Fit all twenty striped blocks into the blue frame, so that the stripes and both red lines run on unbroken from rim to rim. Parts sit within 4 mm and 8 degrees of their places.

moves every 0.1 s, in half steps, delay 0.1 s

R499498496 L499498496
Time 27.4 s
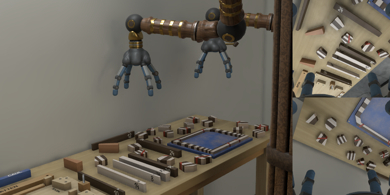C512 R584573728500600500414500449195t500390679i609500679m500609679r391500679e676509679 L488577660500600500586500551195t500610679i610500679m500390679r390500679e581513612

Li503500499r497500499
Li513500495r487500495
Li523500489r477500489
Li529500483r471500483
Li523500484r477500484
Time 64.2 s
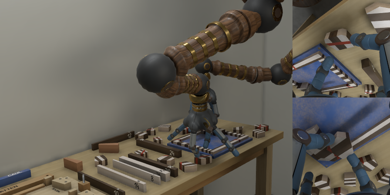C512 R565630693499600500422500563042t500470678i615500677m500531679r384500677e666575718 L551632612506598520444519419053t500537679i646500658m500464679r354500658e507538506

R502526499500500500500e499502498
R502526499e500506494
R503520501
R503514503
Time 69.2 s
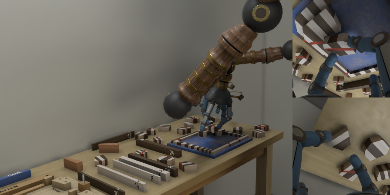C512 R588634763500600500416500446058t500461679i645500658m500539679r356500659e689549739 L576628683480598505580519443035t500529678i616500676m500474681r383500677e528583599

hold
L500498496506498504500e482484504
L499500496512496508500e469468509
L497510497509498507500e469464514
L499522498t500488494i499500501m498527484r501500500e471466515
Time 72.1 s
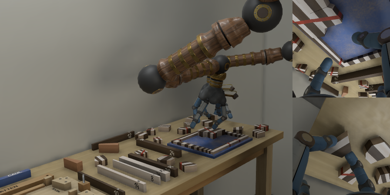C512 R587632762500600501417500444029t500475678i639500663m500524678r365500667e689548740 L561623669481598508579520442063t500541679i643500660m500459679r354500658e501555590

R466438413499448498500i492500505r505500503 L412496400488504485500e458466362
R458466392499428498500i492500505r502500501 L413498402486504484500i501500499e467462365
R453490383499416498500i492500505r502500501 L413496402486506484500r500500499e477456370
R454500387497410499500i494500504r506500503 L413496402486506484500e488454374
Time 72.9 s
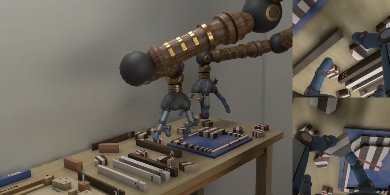C512 R568624716500600501525501403029t500476678i623500673m500524678r377500674e669539741 L524622625503599490576491435063t500541679i646500657m500459679r354500658e494536533

R457500388498412501500i493500504 L425496413490504491500
R458502387498422501500t500514493r500500499 L443496432493502494500
R460506393500434500500r496500497e417492473 L461496453495500498500r497500497
R472518423500458500500e437500474 L481496477
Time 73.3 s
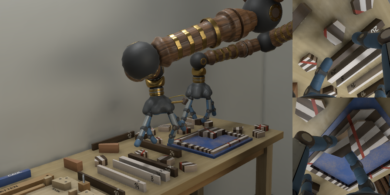C512 R558625691500600501576500435029t500476678i616500677m500524679r378500675e650536736 L510621609509599485573484434063t500541679i646500657m500459679r357500660e497529518

R485526459498480501500r502500501e467512480 L496498495
R499520485498492501500
R503506497
hold
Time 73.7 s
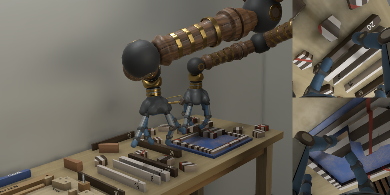C512 R556629686501600501582500443029t500476678i616500677m500524679r379500675e646538734 L509621609508598484574483434063t500541679i646500657m500459679r356500660e497529518

hold
hold
hold
R504500500 L504498500
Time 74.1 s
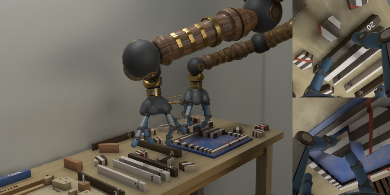C512 R556629685500600501582500443029t500476678i616500677m500524679r379500675e646538734 L509621609508598484574483434063t500541679i646500657m500459679r356500660e497529518

hold
R504498500
hold
hold
hold
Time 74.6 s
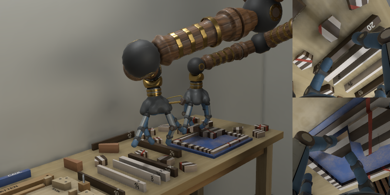C512 R556629686500600500582500443029t500476678i616500677m500524679r379500675e647538734 L510621609508598484574483434063t500541679i646500657m500459679r356500660e497529518

R502500499500502500500
R503504501500504500500
R503514501
R502522499
R502526499
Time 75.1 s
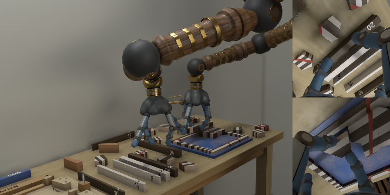C512 R556631686501600500581500441029t500476678i616500677m500524679r379500675e646540733 L510621609508598484574483434063t500541679i646500657m500459679r356500660e497529518

R503524501
R503520503
R505514507
R504506505501502502500
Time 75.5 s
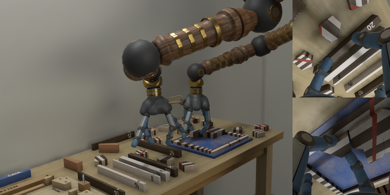C512 R556636686501600500581500441029t500476678i616500677m500524679r379500675e646542732 L510621609508598484574483434063t500541679i646500657m500459679r356500660e497529518

hold
hold
Rt500511495m499484492r501500500 L522518520
Rt500504499m500495498 L539538537
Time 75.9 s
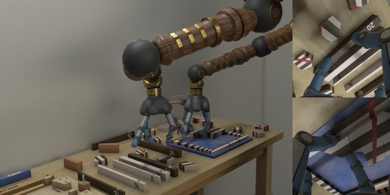C512 R556637687500600501580500440029t500476678i616500677m500525679r379500675e647542732 L510621609508598484574483434063t500541679i646500657m500459679r356500660e497529518

Rt500499500m500501500r499500500 L532548529e493534543
Rr499500500 L515548512
Rt500498499m500501499 L504530500
R504496499t500498499m500502499
